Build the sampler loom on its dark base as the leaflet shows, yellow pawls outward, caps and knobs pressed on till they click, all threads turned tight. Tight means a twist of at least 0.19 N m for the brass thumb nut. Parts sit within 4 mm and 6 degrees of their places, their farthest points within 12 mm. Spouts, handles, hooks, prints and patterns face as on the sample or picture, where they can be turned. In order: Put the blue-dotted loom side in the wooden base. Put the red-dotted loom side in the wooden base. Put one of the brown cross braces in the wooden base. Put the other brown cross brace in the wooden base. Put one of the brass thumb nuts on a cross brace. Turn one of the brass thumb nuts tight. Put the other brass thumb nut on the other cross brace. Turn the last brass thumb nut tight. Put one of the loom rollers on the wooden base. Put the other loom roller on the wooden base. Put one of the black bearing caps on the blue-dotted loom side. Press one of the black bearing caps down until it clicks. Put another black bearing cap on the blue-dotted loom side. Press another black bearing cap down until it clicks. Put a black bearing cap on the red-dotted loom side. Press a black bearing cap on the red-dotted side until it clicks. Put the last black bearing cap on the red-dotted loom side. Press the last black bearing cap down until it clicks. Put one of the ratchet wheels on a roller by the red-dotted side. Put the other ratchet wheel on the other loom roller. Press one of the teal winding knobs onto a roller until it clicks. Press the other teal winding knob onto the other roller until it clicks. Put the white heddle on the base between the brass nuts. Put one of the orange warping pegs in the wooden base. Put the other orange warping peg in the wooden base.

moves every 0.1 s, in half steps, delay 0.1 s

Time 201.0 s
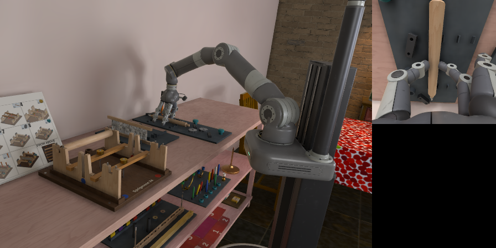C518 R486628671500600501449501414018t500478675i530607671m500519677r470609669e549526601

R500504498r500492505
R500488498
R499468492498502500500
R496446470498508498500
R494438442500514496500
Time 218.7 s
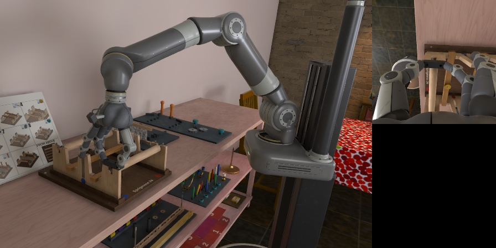C518 R452599457498600491414502552046t500464675i530595676m500534677r470595676e534499511

hold
hold
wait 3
R500500500t500515496m500477493
R500498500t500499500m500499500
Rt500498500m500501500
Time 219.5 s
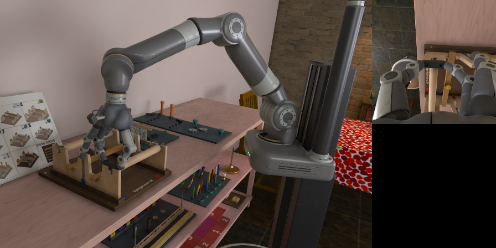C518 R452600457497600491414502552047t500464675i530595676m500534677r470595676e534499511

Rt500498500m500502500
Rt500497500m500503500
R500496500t500494500i500508496m500506500r500508496
R500484500i500517491r500516491
R496472502i500519489r500517490
R479476512t500498501i500516489r500516490
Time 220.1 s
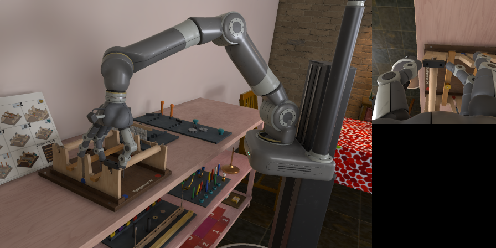C518 R452598457497600491414502552060t500457675i530603673m500541677r470602672e535498511

R459490521i500512490r500512491
R454500525i500510492m500501501r500510492
R457504523r500507494
R475510514i500504497
R490518505
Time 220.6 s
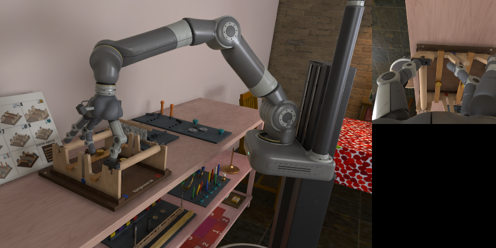C518 R443595461498600491414502551064t500455676i530624658m500543678r470622659e530503511

R498522500r500501499
R500528500
R498536500
R498540500
R498540498
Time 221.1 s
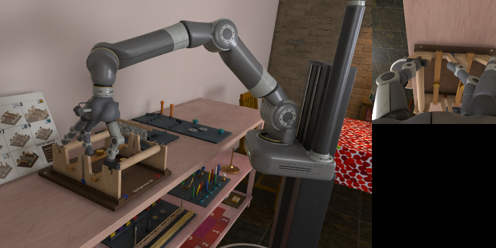C518 R441597462499599489414505551064t500455675i530625657m500543678r470624657e528505512

hold
hold
R500516500t500503502m500495500
R502494504509502507500t500511502m500488500
R512474521509508507500t500511501m500488500
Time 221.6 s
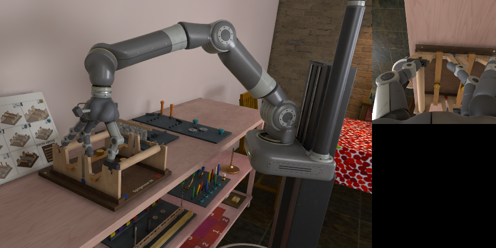C518 R441597462501599489414507551063t500456675i530625657m500542678r470624657e527505512

R521460545506516506500t500511500m500494500
R533464570504522502500m500496500
R538482590504526500500t500505499i500499501m500493498r500499501
R541494599506532500500t500501500i500500499m500498500r500501500
R545498601506536498500
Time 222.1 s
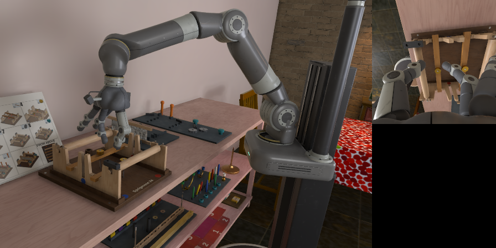C518 R448591477497600494424502565038t500468676i530625657m500529678r470624657e538494517

R545500599506538498500
R543504599506538498500i500503497m500501500
R543506599506538498500i500503497
R543506599508538499500i500503497
R543506599508538499500
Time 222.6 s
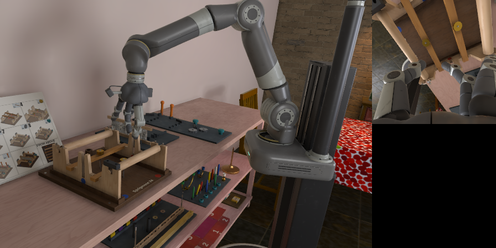C518 R460591505497600500453499588038t500468676i530620661m500529678r470625657e552485524

R543508597506538500500i500503497
R541510599506538502500i500506495
R543510597508538501500
R543510597508538501500i500505496
R543512599506538502500i500503497
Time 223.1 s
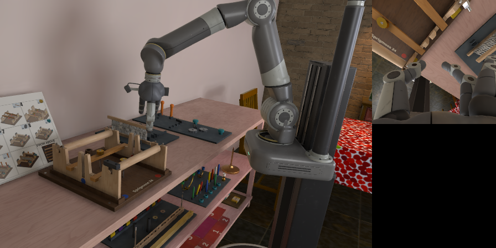C518 R473593533497600507489493599038t500468676i530622660m500529678r470625657e563480528

R543512599506538504500
R543512597506536504500
R543512597506536504500
R543514599506538506500
R543514599508538505500
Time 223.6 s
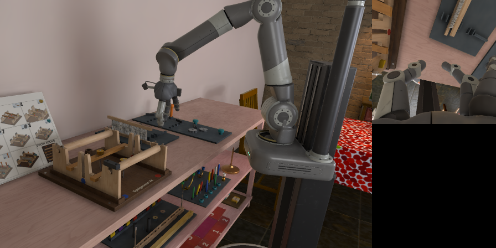C518 R485597561497599513525489596038t500468676i530625657m500529678r470625657e569478532

R543514597508538505500
R541516597506538506500
R543518597507538508500
R543518597507538508500
R543516597507536508500
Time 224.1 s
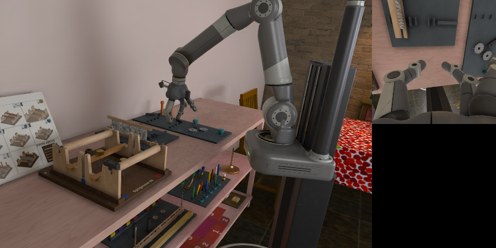C518 R497601589497598519560486579038t500468676i530625657m500529678r470625657e570478536

R541518599507536508500e490506527
R543520597507538510500
R543520597509538509500
R543520597509536509500
R541522595507536512500
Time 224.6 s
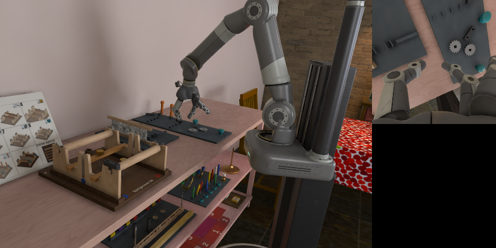C518 R509607616497597526585489552038t500468676i530625657m500529678r470625657e566480543

R543526595507536512500
R541528595507534510500
R539530594507530510500
R536534586507526510500
R531538570505522508500
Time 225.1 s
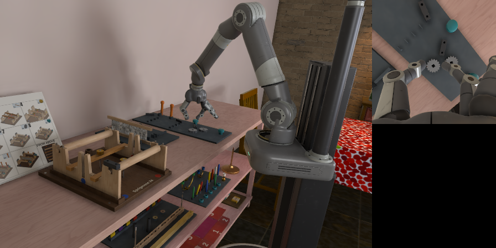C518 R520614643498595531598496520038t500468676i530625657m500529678r470625657e558485555

R519536543502514506500
R507530518502508504500
R502514504
hold
hold
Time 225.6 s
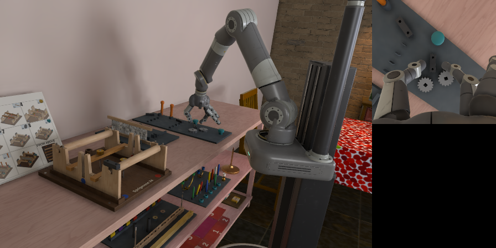C518 R525622654497594534600500507038t500468676i530625657m500529678r470625657e554490563

R500500500
hold
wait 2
R498514500t500506500m500495500
R496530500
R496532502t500506500m500495500
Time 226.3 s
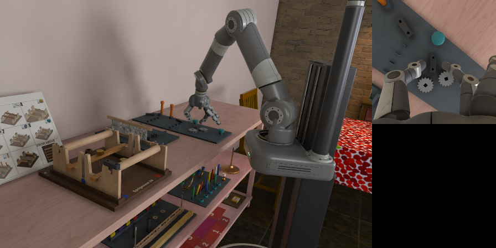C518 R525624654497594534600500508036t500469676i530625657m500529678r470625657e554491564

R500526500t500506500m500495500
R502514500t500506500m500495500
Rt500506500m500495500
Rt500506500m500495500
R504506500500500498500t500506500m500495500
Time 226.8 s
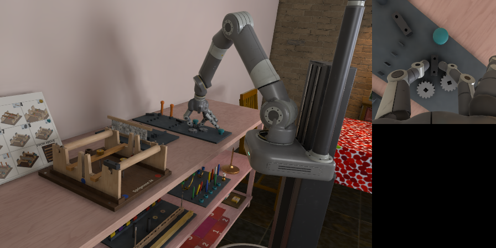C518 R524629654497594534600501508021t500476676i530625657m500521678r470625657e552493566

Rt500507499m500495500
Rt500507499m500495500
Rt500503499m500499500
Rt500513495i500496503m500483493r500498502
Rt500524489i500493506m500469483r500494505
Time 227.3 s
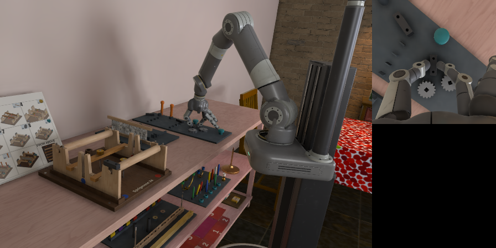C518 R524628654496594534600501508015t500478677i530625657m500516679r470625657e552493566

Rt500531484i500493506m500459475r500492507
R506502500i500492506m500461476r500492506
R504486498t500530485i500492506r500492506e508492493
R495466490500498498500i500492506r500492506
R476452466500494498500t500525489i500492505m500467482r500492505
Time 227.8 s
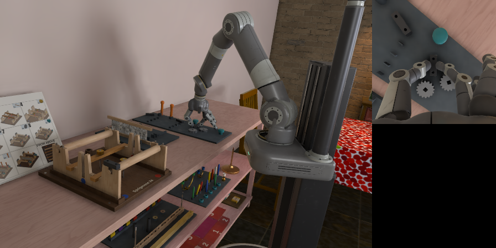C518 R525628654497594534600500508010t500481676i530614665m500514677r470615665e553493566

R456452441498490498500t500519492i500492505m500474487r500492505
R445458426498490500500t500516494i500492505m500479491r500492505
R442464422498488500500t500519493i500492505m500475488r500492505
R440470418498486498500t500521491i500492504m500471485r500493504
R438472418498486498500t500524489i500495502m500467482r500497502
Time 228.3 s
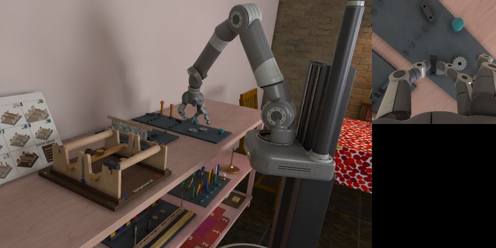C518 R513616638494594533599500517011t500480676i530602673m500514678r470603673e556486552

R440474418498486500500t500527487i500497501m500463479r500499500
R440476416498486500500t500526488i500497501m500464480r500499500
R440478416498486500500t500521491i500494502m500472485r500498501
R438478416498486500500t500515494i500494503m500479491r500495502
R438478418498486500500t500514495i500497501m500481492r500496502e506494477
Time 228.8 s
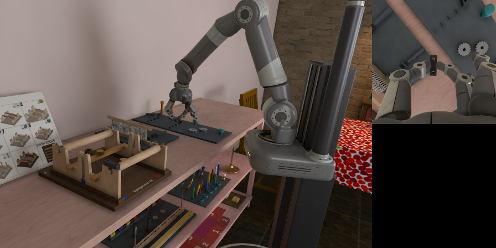C518 R496608615490595531595500530010t500481676i530594676m500514677r470599675e559482540

R438480416498486500500i500501500r500498501e505496482
R438482416498486500500m500480491r500499500
R438480416498486500500i500502499
R440482416500486500500
R438482418500484500500
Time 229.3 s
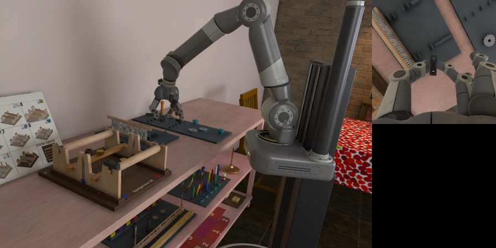C518 R478603591487595528591500542011t500480676i530593677m500515678r470594677e559481533

R438484416498484500500
R438484416498486500500
R438484416500486502500
R438484416500486502500
R438484416498486500500
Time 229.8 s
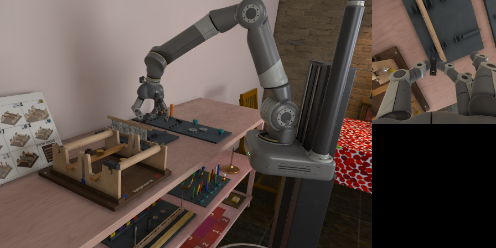C518 R461598568483595526584500555011t500480676i530593677m500515678r470594676e555483527

R438486416498486500500
R438486416500484502500
R438486416500484502500
R438486416500486502500
R438490416500486502500t500516494i500501500m500478490
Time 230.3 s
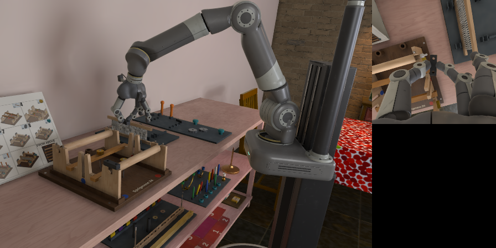C518 R443594544479595523575500566011t500480676i530593677m500515678r470594676e548487520

R440490414500486502500t500514494m500480491
R438490414500486502500e463530481
R438490416500486502500
R438492418500486502500t500516494m500478490
R438494414500484504500t500515494m500479490
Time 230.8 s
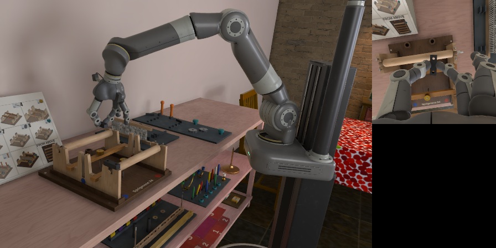C518 R426591520476595521566500575011t500480676i530595677m500515678r470594676e537496513

R438496414500484504500m500478490
R438498416500488502500t500518492m500474487
R438502418500488502500t500521491m500470484
R443510424500488502500t500524489m500466481
R452516437500490504500t500526487m500463478
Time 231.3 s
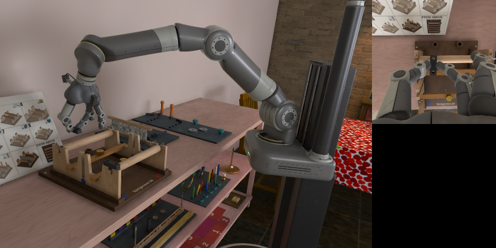C518 R408590496472594518555500583011t500480676i530595677m500514678r470594676e524512504

R469522460t500529485m500460475
R485522481500498502500t500529486
R494512494t500526488m500462478r500499500
Rt500521491i500497501m500469484r500497501
Rt500516494i500495502m500477489r500495502
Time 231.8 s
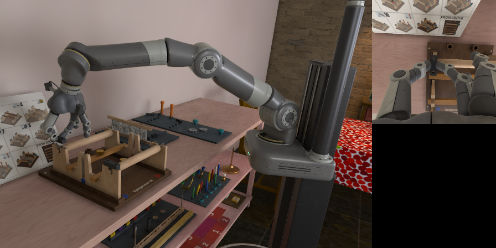C518 R401595486470594518551500586010t500481676i530595677m500514677r470594676e517524499

R502498500t500513495i500497501m500480491r500498501
Ri500500499r500501500
Ri500502499
hold
Ri500502499m500480491r500501499
hold
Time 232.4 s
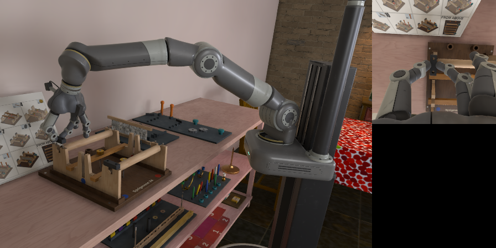C518 R401595486470594517551500586011t500480676i530593677m500515678r470593677e517524499

hold
R502508504503500508500
R505516508505502516500
R506518504505502512500t500515494i500501500m500478490r500501500
R504518502t500518492m500474487
R500512502t500514495i500500501m500480491r500500501
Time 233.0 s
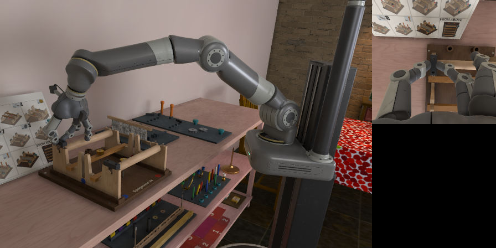C518 R402598486463591520552502586011t500480676i530594676m500515678r470594676e521519498

Rr500499500
R500498500i500499500
hold
hold
hold
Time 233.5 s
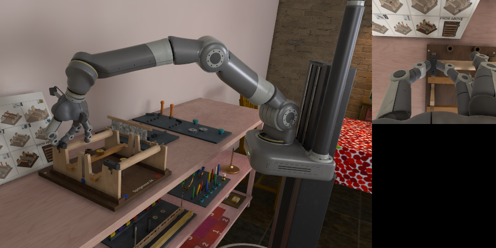C518 R401599487463591520552502585011t500480676i530593677m500515678r470593676e521519497

hold
Rt500507497m500490496
Rt500501500m500499500
Rt500498500m500501500
Rt500497500m500502500
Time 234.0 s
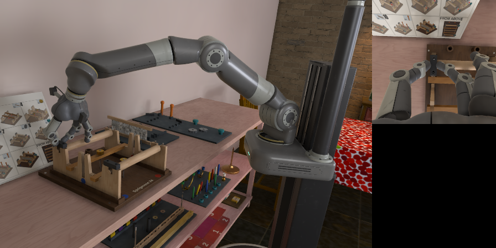C518 R401599487463591520552502585013t500479676i530594676m500516678r470593676e521519497

R500498500t500496500m500503500
Rt500494500i500509496m500507500r500509496
Rt500497500i500516491m500506500r500520490
Ri500522488
Ri500519488r500516489
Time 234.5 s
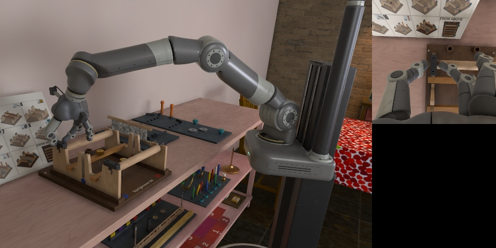C518 R401599487463591520552502585025t500474676i530605671m500523678r470607670e521519497

Ri500514490r500512491
Rr500511491
Ri500505496
Ri500504496
Rr500503497
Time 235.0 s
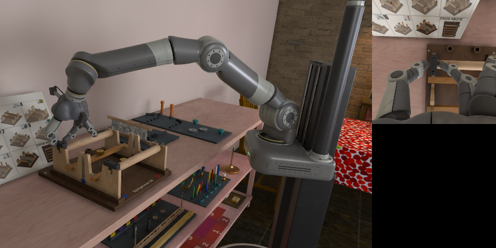C518 R401599487463591520552502585026t500474676i530622659m500524678r470622660e521519497

R500492502r500504496
R502476504
R507472514
R516484529r500503497
R518502533
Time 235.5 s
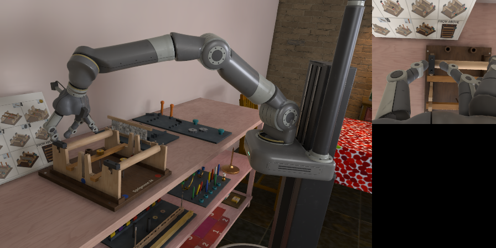C518 R403595489463591520552502585026t500474676i530624657m500524678r470621660e522517498

R512512521
R505520508
R500524502r500503497
R502532502t500499500
R502540502t500499500
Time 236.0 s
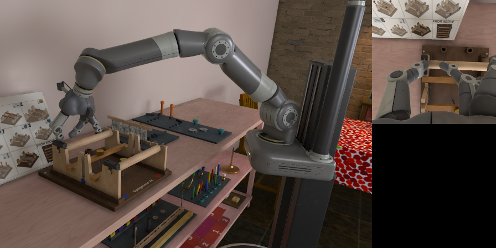C518 R404596493462590519552504586025t500475676i530624657m500524678r470620661e525512500

R502544502r500503497
hold
Rt500498502r500503497
Rt500497502r500503497
Rt500497503r500503497
R502528502t500490503m500506500r500503497
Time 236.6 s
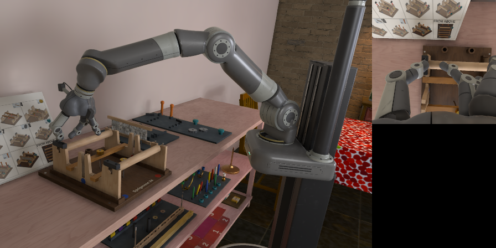C518 R404597492460590518551506586025t500476674i530624657m500524678r470617663e525511501

R500508502t500488503r500504496
R505488510t500488503
R512468523504502496500t500488503r500506495
R526460550500502496500t500496500
R542472579498502496500t500502499e529448548
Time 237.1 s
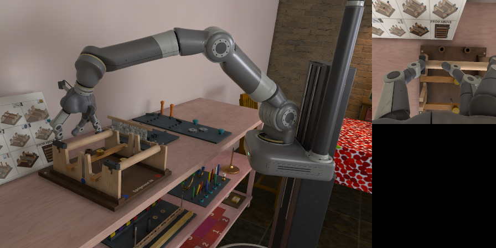C518 R406594495463591520552503585041t500465677i530624657m500529678r470616665e526510502

R549488595498504494500t500505499r500505496
R551496597496504494500t500504499r500505496
R551500595496504494500r500505496
R551502599496504494500r500504496
R551504599496504494500r500503497
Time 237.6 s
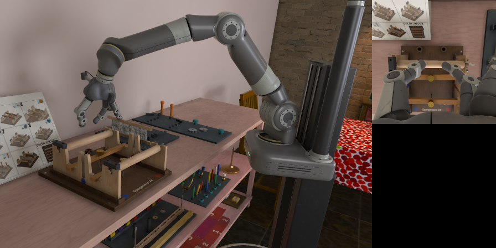C518 R419590520467593518555503584039t500467676i530624657m500529678r470622660e536497515

R551506597495504492500
R551506597495506492500
R549508597496506494500
R551508597496504494500
R551510597496504494500
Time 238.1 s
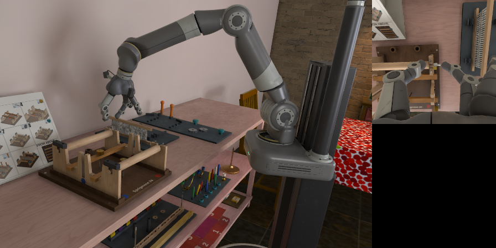C518 R433592547473595515559504581039t500468676i530624657m500529678r470624657e543489527

R549510597498504494500
R549512597498504494500
R551512595496506494500
R551512597496506494500
R551512597495504492500
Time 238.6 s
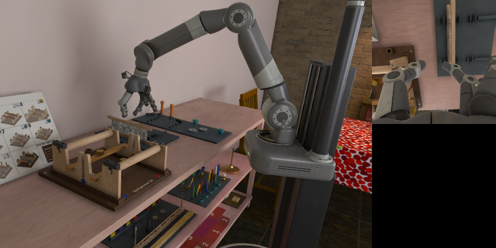C518 R447595574478597512562505578039t500468676i530624657m500529678r470625657e548487537

R549514595495504492500e503504546
R549514595498504494500
R551516597498504494500
R551516595496506494500
R549516597496506494500
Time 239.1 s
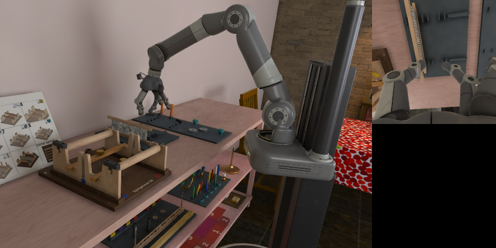C518 R462599601484598509565504576039t500468676i530624657m500529678r470625657e549488549

R549516597498504494500
R551518595498504494500
R551518595496504494500
R549520597496504494500
R549520597498506494500
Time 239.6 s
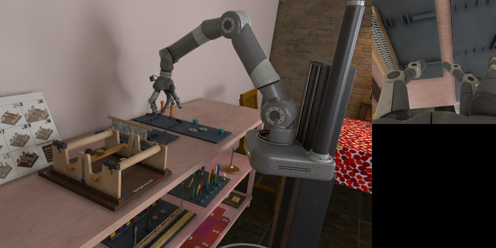C518 R476603628490599505569503573039t500468676i530624657m500529678r470625657e547493562

R549520595498506494500
R549522593498504496500
R551526595498504496500
R551526595498504494500e502548564
R549528593498504494500e505552566
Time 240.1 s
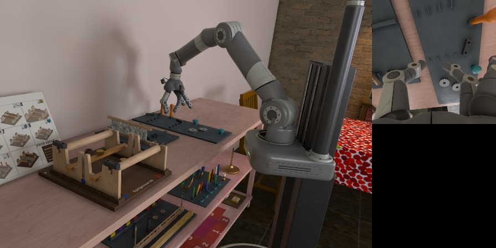C518 R490610654495600502572502569039t500468676i530624657m500529678r470625657e546504578

R544534587500504496500
R539538577500504496500
R528538554
R516534529
R507522512
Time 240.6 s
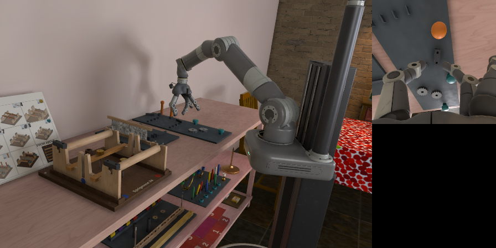C518 R501619676500600500574500567039t500468676i530624657m500529678r470625657e546519594

R500508502
hold
hold
hold
hold
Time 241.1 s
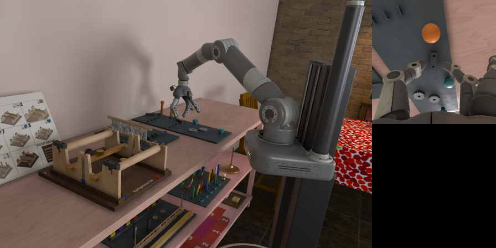C518 R502622678499600500574500567039t500468676i530624657m500529678r470625657e546520595

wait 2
R502514498500500498500t500505500m500495500
R504530498
R502534498t500505500m500495500
R500526500t500505500m500495500
R500514500t500505500m500495500
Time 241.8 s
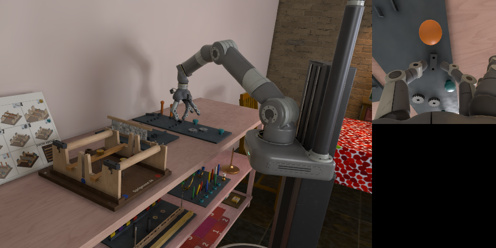C518 R503627678500600500574500567030t500472676i530624657m500525678r470625657e545522596

Rt500505500m500495500
R502504500t500505500m500495500
R502504500500502500500t500506500m500495500
Rm500495500
Rt500506500m500495500
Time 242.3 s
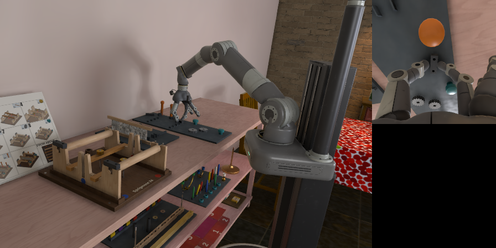C518 R502629677500600500575500567018t500476676i530624657m500518678r470625657e545523596

Rt500507499m500494500
Rt500508497i500499501m500492496r500499501
Rt500518492i500495505m500476488r500494505
Rt500527486i500493506m500463477r500493506
R502500500t500529485i500493506m500459475r500492506
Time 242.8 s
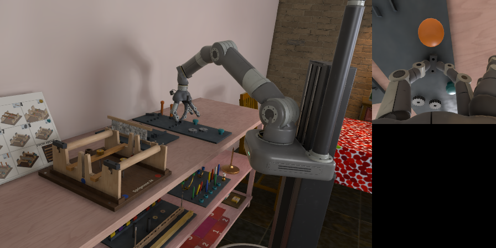C518 R502629677500600500575500566012t500479676i530623658m500514678r470623658e545523596

R502484498i500492506m500459475r500492506
R499464488500498500500t500527487i500492506r500492506
R495450460i500492506r500492505
R491446434500496500500i500492505r500492505
R490452414i500493505r500492505
